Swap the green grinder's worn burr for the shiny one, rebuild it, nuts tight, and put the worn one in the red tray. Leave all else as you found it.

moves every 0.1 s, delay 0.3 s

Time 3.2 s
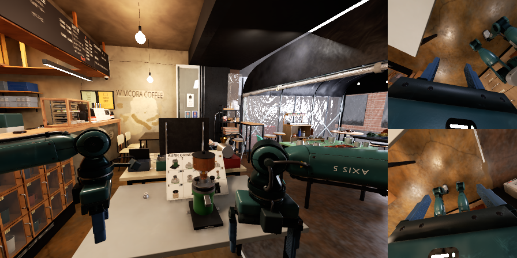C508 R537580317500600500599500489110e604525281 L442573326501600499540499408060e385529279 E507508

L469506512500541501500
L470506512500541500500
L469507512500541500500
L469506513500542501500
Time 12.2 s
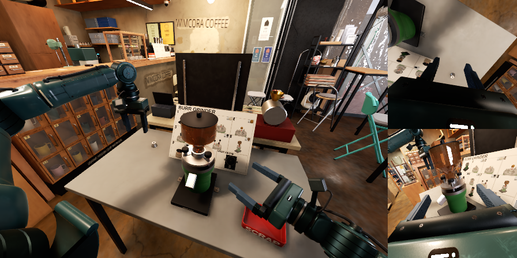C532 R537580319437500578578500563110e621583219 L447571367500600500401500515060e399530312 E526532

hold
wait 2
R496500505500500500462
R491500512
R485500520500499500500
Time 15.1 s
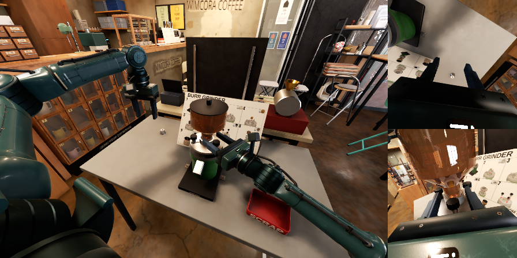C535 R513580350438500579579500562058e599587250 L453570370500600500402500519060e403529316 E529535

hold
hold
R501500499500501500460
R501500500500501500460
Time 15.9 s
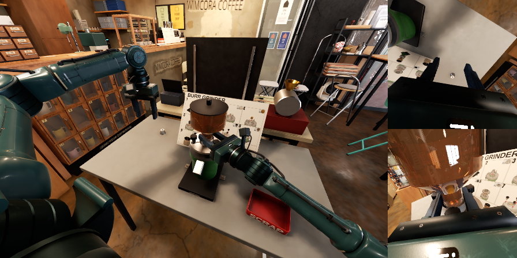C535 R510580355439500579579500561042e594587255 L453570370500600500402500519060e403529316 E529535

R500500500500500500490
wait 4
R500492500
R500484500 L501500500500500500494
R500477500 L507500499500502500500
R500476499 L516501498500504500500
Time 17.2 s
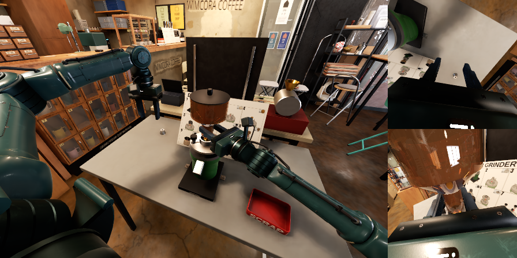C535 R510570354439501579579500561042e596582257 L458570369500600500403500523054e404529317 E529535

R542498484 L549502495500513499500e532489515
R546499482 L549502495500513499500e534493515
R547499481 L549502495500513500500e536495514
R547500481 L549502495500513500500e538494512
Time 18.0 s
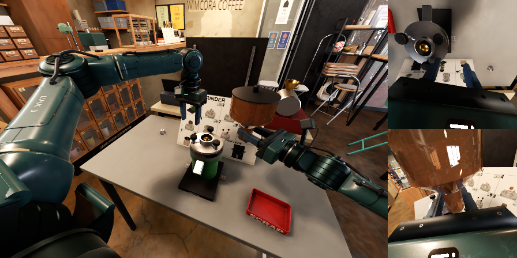C535 R542566342439500579579500561042e619568239 L499572366499600500418500557054e431522330 E529535

R547499481 L518505498500505500500
R547499482 L508506500
R547500482 L502504500
R547500482
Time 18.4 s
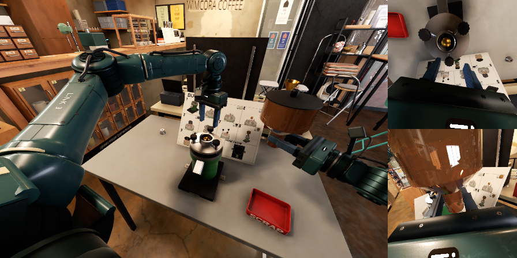C535 R563566334439500579579500561042e628556224 L515573364499600500427500569054e446521333 E529535

R548500482
R547500482
R547500481
R547500481501500501500
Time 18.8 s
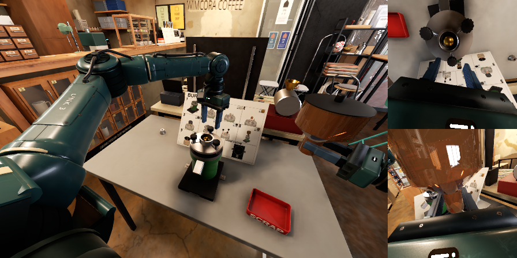C535 R584566326439500579579500561042e631548211 L516574364500600500428500569054e448522333 E529535

R547500482 L500500500
R546500482500500500500
R544500483
R539500485
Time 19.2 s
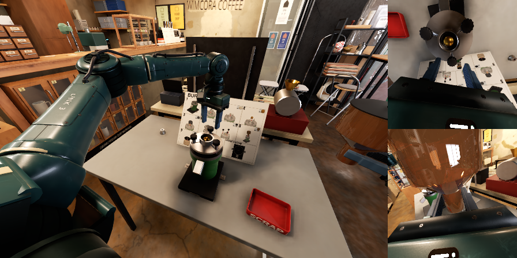C535 R605566318439499579579500561042e632545202 L516574364500600500428500569054e448522333 E529535

R529500489
R518499493
R508499497
hold
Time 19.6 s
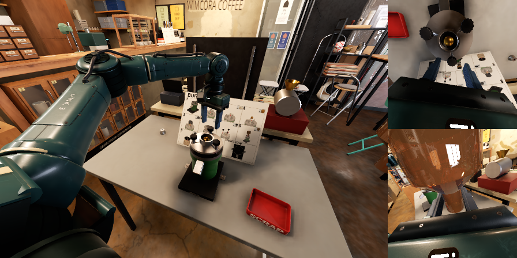C535 R624566311439500579579500561042e631545199 L516574364500600500428500569054e448522333 E529535

hold
hold
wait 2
R499500500
hold
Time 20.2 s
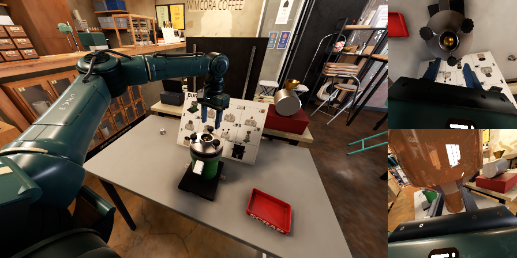C535 R627566310439500579579500561042e632546199 L516574364500600500428500569054e448522333 E529535

hold
R500499500
hold
L501503501500500500485
L502509503
L503513503
L502514502
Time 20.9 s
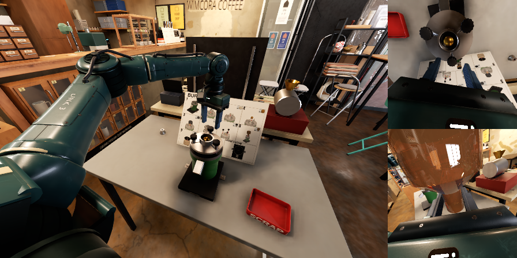C535 R627566310439500579579500561042e632546199 L516574364500600500428500569054e448522333 E529535

L500510500
hold
hold
L500500500500500500475
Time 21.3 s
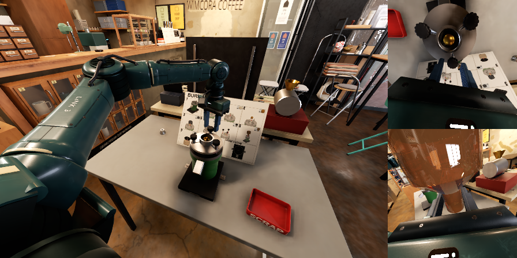C535 R627566310439500579579500561042e632546199 L517580365500600500428500569039e449524334 E529535

hold
hold
hold
hold
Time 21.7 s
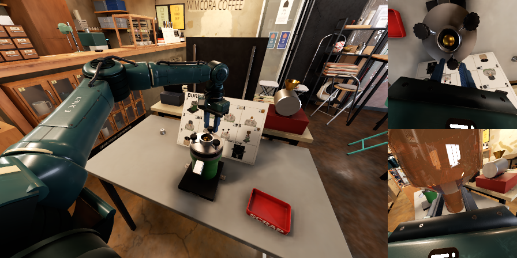C535 R627566310439500579579500561042e631546199 L517580365500600500428500569030e449525334 E529535

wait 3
L500500500500477500500
L500500500500454500500e499494498
L500500500501446500500
L500500500501446500500e501493498
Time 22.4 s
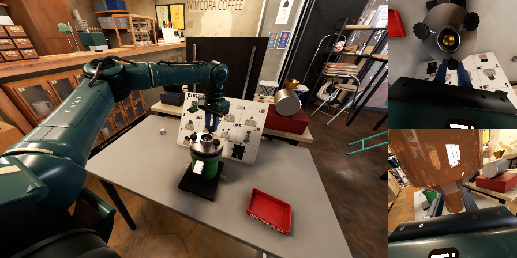C535 R627566310439500579579500561042e632546199 L517580365500600500428500569024e449525334 E529535

L501500500500446500500
L501500500500446500500
L501500500501445500500e502493498
L502500500501445500500
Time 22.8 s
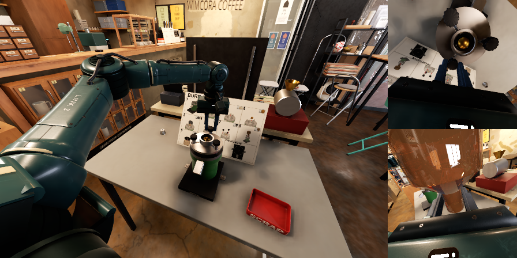C535 R627566310439500579579500561042e632546199 L517580365500600500400500501024e449522333 E529535

L502500500500446500500e503492498
L502500500500446499500
L503500500501446500500
L503500501501445500500e504493497
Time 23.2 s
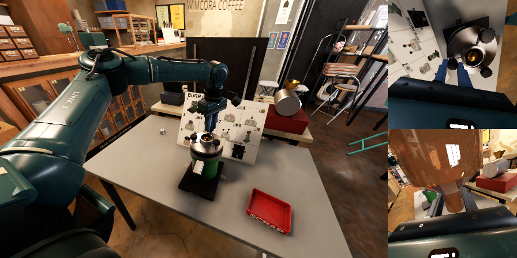C535 R627566310439500579579500561042e632546199 L516580365499600500432500426024e450520333 E529535

L503500501501445499500
L503500501501446499500e502492497
L503500502502446499500
L503500502502445500500e503491496
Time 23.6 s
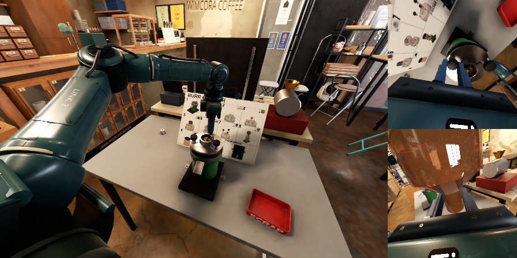C535 R627566310439500579579500561042e632546199 L516580365499600499509499400024e451517332 E529535

L502500502502445500500e502497499
L502500503502446500500
L502500503502446500500
L502500503502445500500e501500500
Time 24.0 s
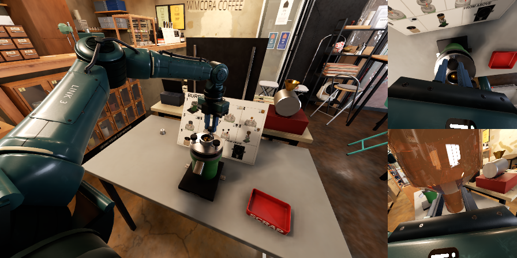C535 R627566310439500579579500561042e632546199 L517580365500600499579499439024e452514331 E529535

L501501503502445501500
L501500503501446501500
L500500503501446501500e501502501
L500501503501445501500
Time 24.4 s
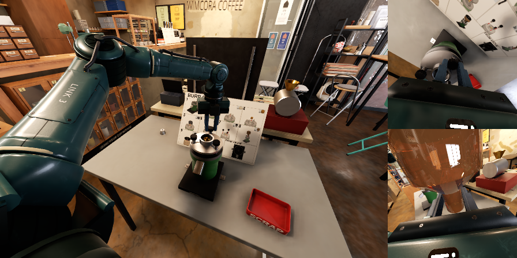C535 R627566310439500579579500561042e632546199 L517580365500600499598500518024e452514331 E529535

L500501502501445500500e503494498
L500501502501449500500
L499501502501468501500
hold
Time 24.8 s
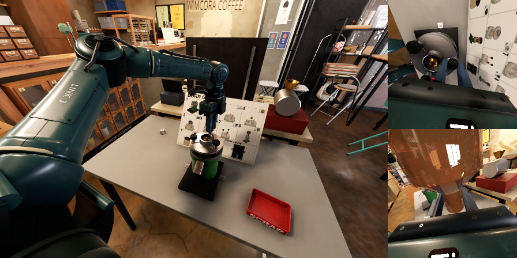C535 R627566310439500579579500561042e632546199 L517580365500600499553500585024e452514330 E529535

hold
hold
L499501501500523500510
L499501501500546500509e497506502
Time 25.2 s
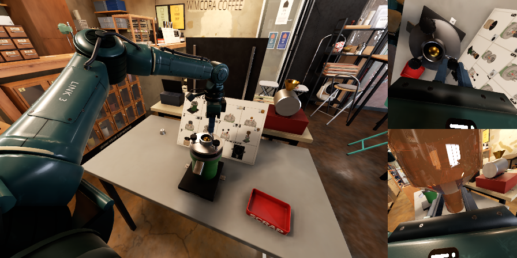C535 R627566310439500579579500561042e631546199 L517580365500600499507501600024e453512330 E529535

L499501501500554500500
L500499500500554500500
L500499500500554500500e497507503
L500500500500554500500
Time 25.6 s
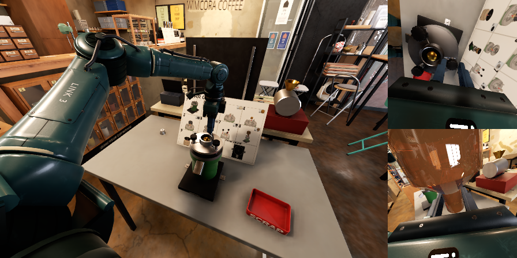C535 R627566310439500579579500561042e632546199 L517580365500600500539500592033e452513330 E529535

L500500500499553500500e498506502
L500500500499553500500
L500500500500554500500
L500501500500554500500e498504501
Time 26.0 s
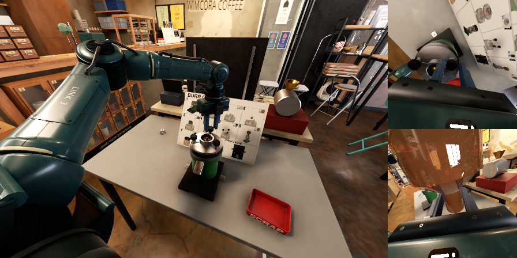C535 R627566310439500579579500561042e632546199 L517580365500600500594500533033e451517331 E529535

L500500500500553500500
L500499500500553500500
L500500500499554500500
L500500500499554500500e500504501
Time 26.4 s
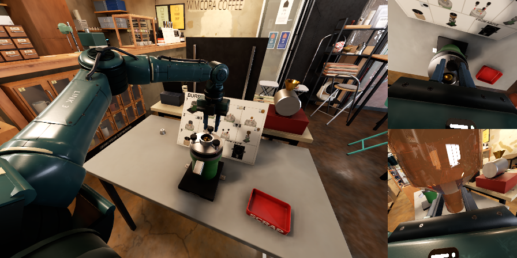C535 R627566310439500579579500561042e632546199 L517581365500600500589500454033e450520332 E529535

L500500500500553500500
L500500500500553500500
L499500500500554500500e498504501
L500500501500554500500
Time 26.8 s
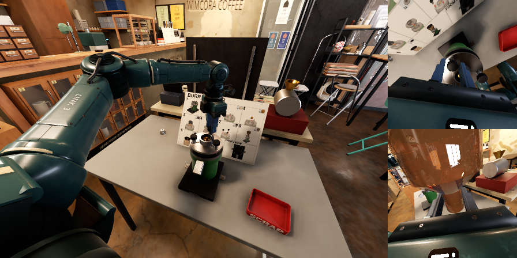C535 R627566310439500579579500561042e632546199 L517580365500600500527500404033e450522333 E529535

L500500500500554500500
L500500500500553500500e499504501
L500499500500553500500
L500500499500554500500
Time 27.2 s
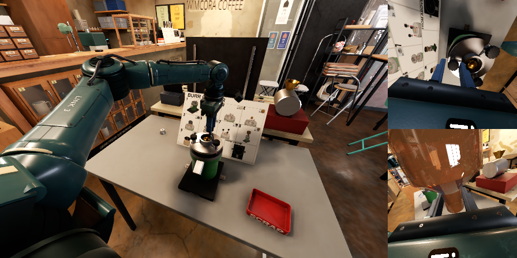C535 R627566310439500579579500561042e632546199 L517580365500600500448500414033e449524334 E529535

L500501500500554500500e500503501
L500500500500553500500
L500499500500553500500
L500500500500549500482e501503501
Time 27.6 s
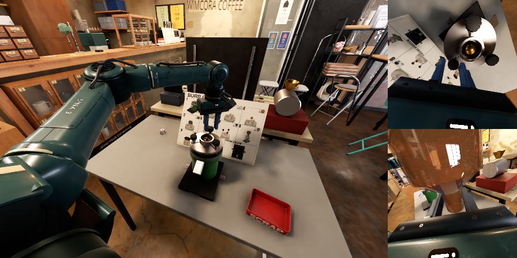C535 R627566310439500579579500561042e632546199 L517580365500600500402500479033e449527334 E529535

hold
L500499500500497500500
L500500500500471500500
L500500500500454500500e500496499
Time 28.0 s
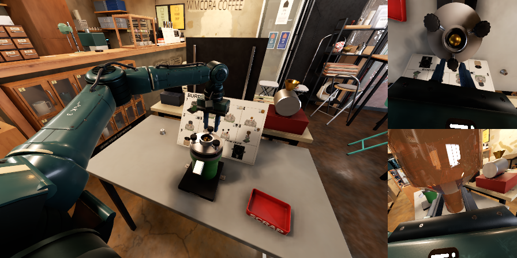C535 R627566310439500579579500561042e632546199 L517581365500600500416500555031e449528335 E529535

L500500499500448500500
L501500499500447500500
L501500499500447500500e502495499
L501500499500446500500
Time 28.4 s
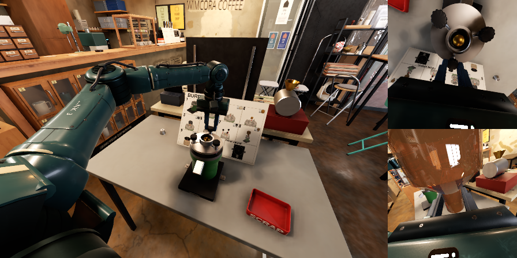C535 R627566310439500579579500561042e632546199 L517580365500600500403500524024e449528334 E529535

L502500499500446500500e503494499
L502500499500447500500
L503500500501447500500
L503500500501447500500e502493498
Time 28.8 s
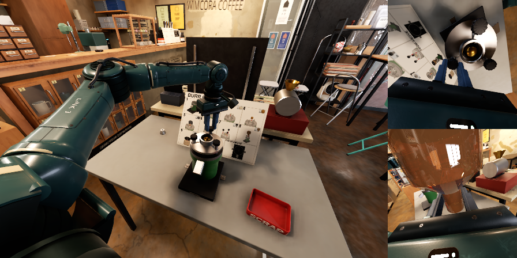C535 R627566310439500579579500561042e632546199 L516580365500600500416500445024e449526334 E529535

L503500501501447499500
L504500501501446499500
L504500501501446499500e502494498
L504500502501447499500e502491497
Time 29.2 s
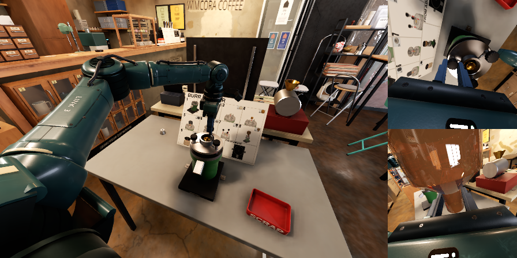C535 R627566310439500579579500561042e632546199 L516580365499600500482500402024e449523334 E529535

L503500502502447499500
L503500503502446499500
L503500503502446500500e502494498
L503500504502446500500
